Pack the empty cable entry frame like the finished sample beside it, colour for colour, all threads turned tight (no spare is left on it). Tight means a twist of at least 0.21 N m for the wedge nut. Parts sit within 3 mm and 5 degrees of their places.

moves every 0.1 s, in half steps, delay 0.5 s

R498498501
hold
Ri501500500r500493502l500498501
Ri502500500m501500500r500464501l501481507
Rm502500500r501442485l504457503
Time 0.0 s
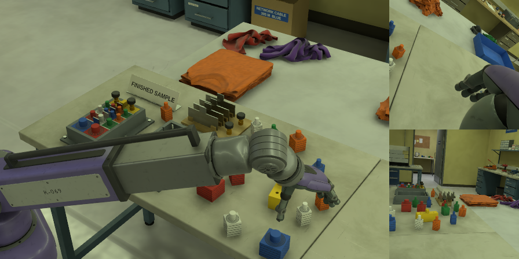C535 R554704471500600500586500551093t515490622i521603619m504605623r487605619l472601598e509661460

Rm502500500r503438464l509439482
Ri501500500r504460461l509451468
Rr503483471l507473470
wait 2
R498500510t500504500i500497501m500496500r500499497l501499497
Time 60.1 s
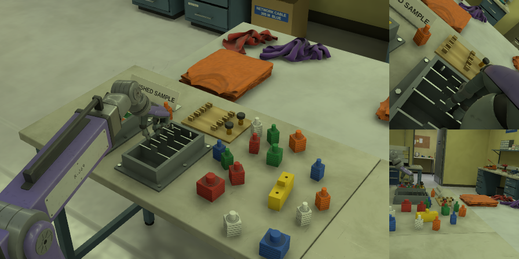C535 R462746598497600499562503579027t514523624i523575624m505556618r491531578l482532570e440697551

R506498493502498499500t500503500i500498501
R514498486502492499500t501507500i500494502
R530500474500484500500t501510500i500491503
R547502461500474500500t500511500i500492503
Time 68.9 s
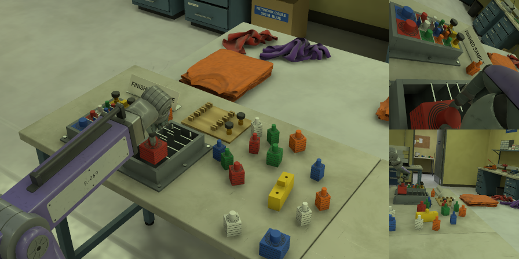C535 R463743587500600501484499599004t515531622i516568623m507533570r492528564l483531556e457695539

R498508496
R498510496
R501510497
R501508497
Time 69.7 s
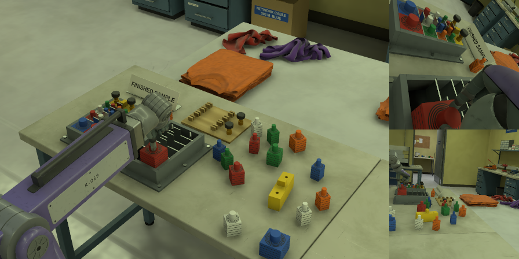C535 R462748587500600501484499599004t515531622i516568623m507533570r492528564l483531556e457699538

R501508497499500498500
R501508497
R499508498
R499508498
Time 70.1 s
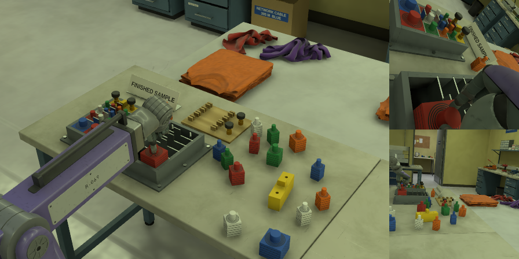C535 R463750587500600501484499599004t515531622i516568623m507533570r492528564l483531556e457701538

R499508498
R499508498
R501508497
R501510497
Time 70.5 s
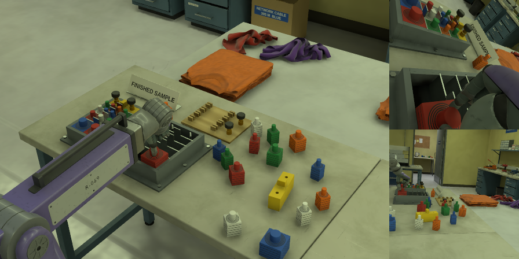C535 R463753587501600500484500599004t515531622i516568623m507533570r492528564l483531556e457702539

R501510497499500498500
R499508498t503514495r499501499
R499506498500500500500
R498504496
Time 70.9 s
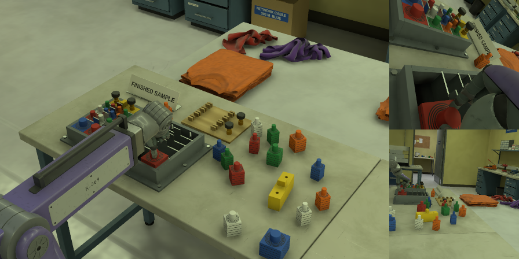C535 R463755587501600500484500599004t515531622i516568623m507533570r492528564l483531556e456704539

R501502497
hold
R499496498
hold
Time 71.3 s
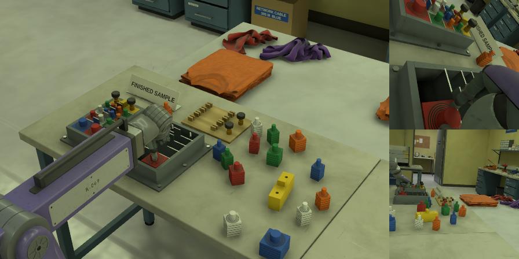C535 R463757587501600500484500599004t516531622i516568623m507533570r492528564l483531556e456706539

hold
hold
hold
hold
R501500497t501509497i501489498r500500499
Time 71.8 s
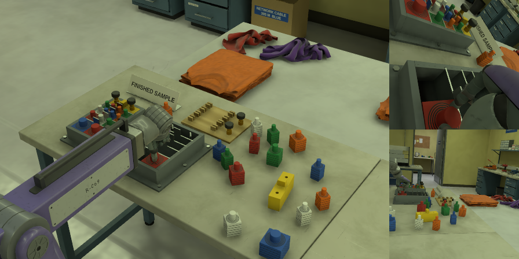C535 R463758587501600500484500599004t516531622i516569623m507533570r492529564l483531556e456707539

Rt500503499i500497499
Rt500499500i500501500r499500500l499500500
Rr499500500l499500500
Rt500499500i500501500r500501500l501500500
Rt500499500r501500500l501500500
R499498498t500496500i500503500
Rt500496500i500504500
Rt500496500i500503500m500500502r499500501l500500502
Rt500495500i500501500m500500506r499500505l500500508
Rt499496500i499499500m500502509r499502509l500499508
Rm500502509l500500506
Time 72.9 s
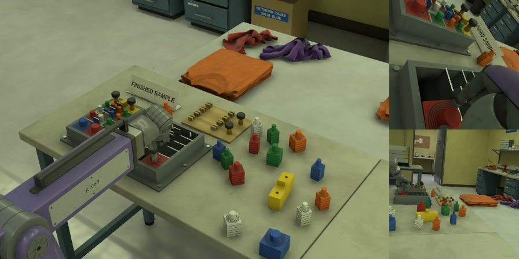C535 R463758587501600500484500599007t516529622i516571623m507533570r492529564l483531556e456707539

Rm500500507r500500505l500501507
Ri500499500m499501506r500501503
Rm499501505r500501503l500501506
Rt500499500i501500500m499503505r500501502l500501502
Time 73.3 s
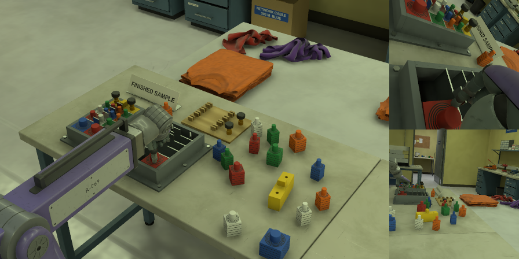C535 R463758587501600500484500599014t516524622i516574623m507533573r492529568l483531560e456707539

R501488497t500498500i500502500m500501503r500501502l500501502
R501474497m500501502l500501502
R513460490500506500500
R533452480500516500500
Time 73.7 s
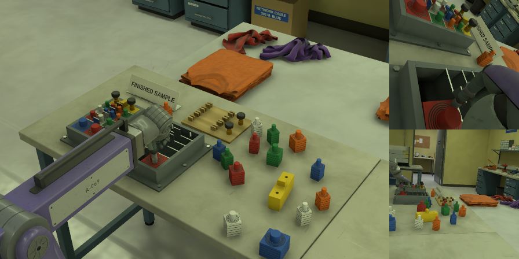C535 R463758587501600500484500599016t515522622i515573623m506534583r492530576l482531567e456707539

R557462465500526500500
R577480455500534500500
R585494449500538500500
R589498448500538500500
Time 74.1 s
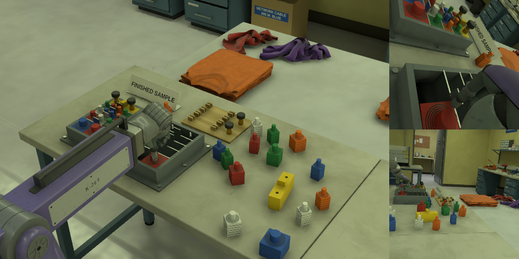C535 R463755586501600500484500599019t515521622i515575623m506536587r492532578l482532570e456705539

R587500448500538500500
R588500446499538498500
R587500444499538498500
R586498442499538498500
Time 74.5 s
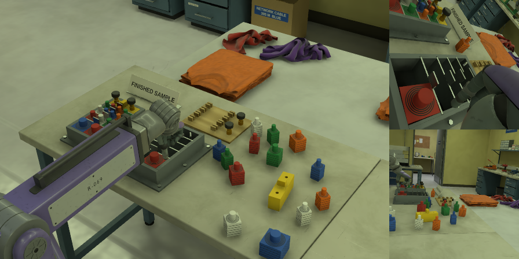C535 R475749579500600500504500600020t515520622i515575623m506536587r492532579l482532570e461700533

R585498438499538498500
R581498436499538498500
R577500431500538500500
R574500428500538500500
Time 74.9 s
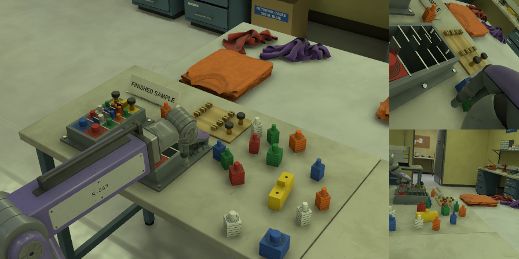C535 R493749569500600500530500595020t515520622i515575623m506536587r492532579l482532570e469700524

R572500424499538498500
R567498422499538498500
R564498419499538498500
R560498416499538498500
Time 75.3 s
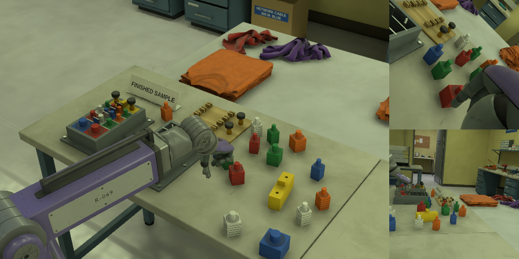C535 R509749556500600500554500584020t515520622i515575623m506536587r492532579l482532570e477700517

R557500413499538498500
R554500412499538498500
R554500412497538499500
R554498412498538501500
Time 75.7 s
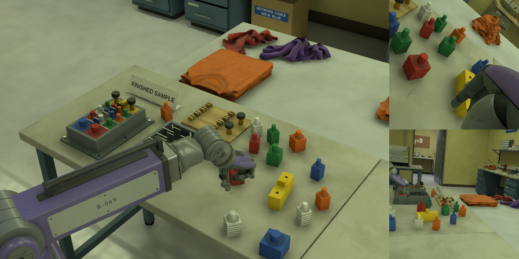C535 R523749541499600500574500567020t515520622i515575623m506536587r492532579l482533570e483700508

R551502414500538500500
R547508420499534498500
R535518440497524499500
R520526465
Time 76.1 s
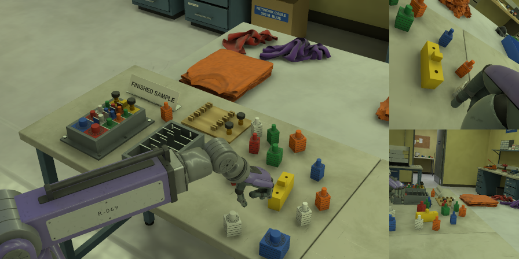C535 R535749524500600501589500545020t515520622i515575623m506536587r492532579l482533570e488700498

R506524489
R501514497
hold
hold
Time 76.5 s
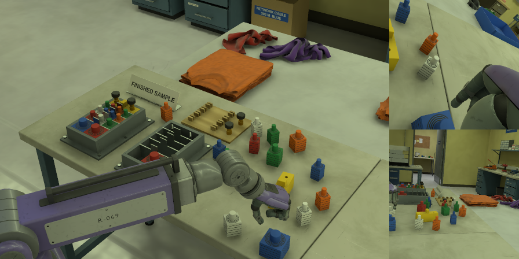C535 R545750507500600501597500522020t515520622i515575623m506536587r492532579l482533570e494700489

hold
R498508501
R498520501
R498528501
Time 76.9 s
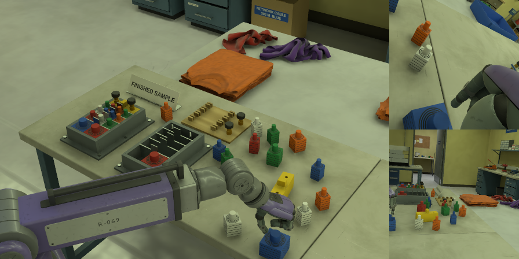C535 R546754504500600500598500520020t515520622i515575623m506536587r492532579l482533570e496704487

R498526501502500499500
R498514501
hold
hold
hold
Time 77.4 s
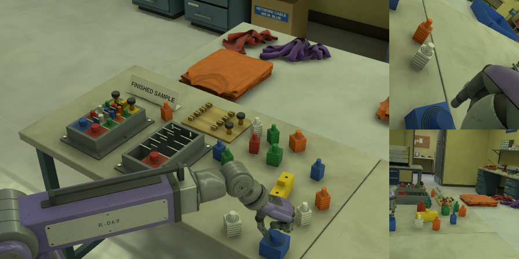C535 R546757505500600500598500520020t515520622i515575623m506536587r492532579l482533570e496705488

Rt500503500i500497500
Rt500505500i500495500
hold
Rt500504500i500495500
Rt500504500i500495500
Ri500495499
Rt500504500i500499500
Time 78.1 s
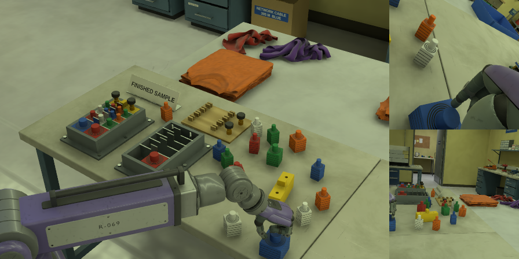C535 R546759505500600500598500520019t515521622i515575623m506536587r492532579l482533570e496708488

Rt500499500i500499500
Rt500505498i501494499m500500499r500499498l501500500
Rt501510497i502487498m500498496r500499496l501499496
Rt501515496i502484497
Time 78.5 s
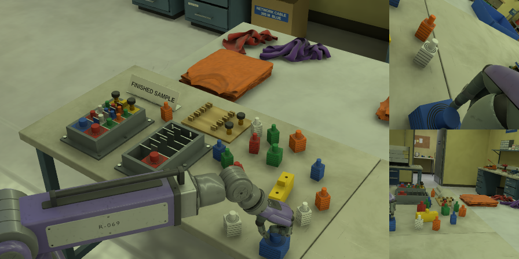C535 R546759505500600500598500520011t515526622i515569623m506536587r492532579l482533570e496708488

Rt501514496m500498496r500499496l501499496
Rt501516495i502485496m501498496r500499496l501499496
Ri502486497m501498496r500499496
R499490498m500499496r500499496l501500496
R499476498m500499496r500499496l501500496
R498452501500502500500m500499496r500499496l501500496
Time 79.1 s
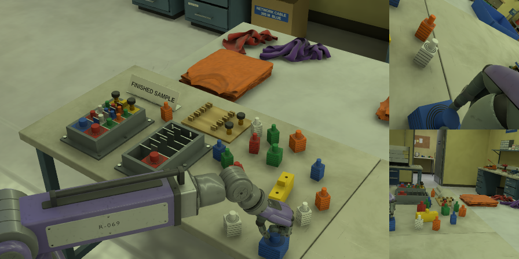C535 R546759505500600500598500520007t515528622i516565623m506535584r492531576l483532567e496708488

R495426504t502516495m500499496r500499496l501500497
R486410519500502500500m500499496r500499496l500500497
R473414539500502500500
R456436562500502500500m500500497r500500496
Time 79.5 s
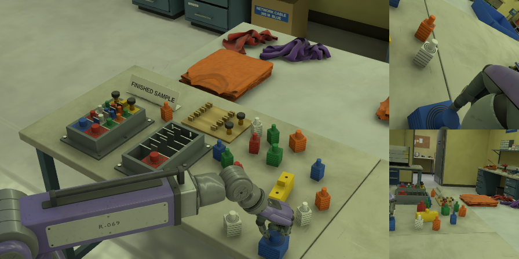C535 R546758505500600500598500520006t515528622i515565623m507532579r492530571l483531562e496708488

R444464578500502500500
R439484586500502500500
R438494591500502500500m500501498r500501498
R438498589500502500500
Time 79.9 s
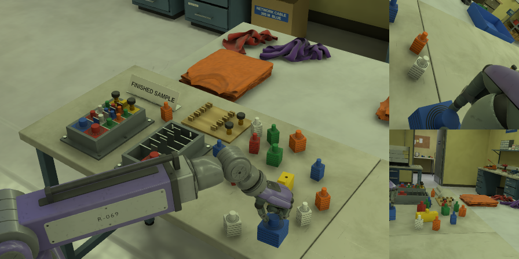C535 R544744508500600500598500518005t515528622i515565623m507531574r492528567l483531558e495698489

R437498587
R434498586503502501500
R433496584503504501500
R430498581
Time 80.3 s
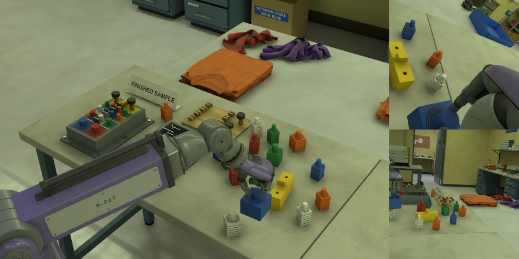C535 R533737524500600500599500517005t515528622i515565623m507532572r492528565l483531557e486691501

R425498579501502502500
R422498574501502502500
R420496573
R416496570500502500500
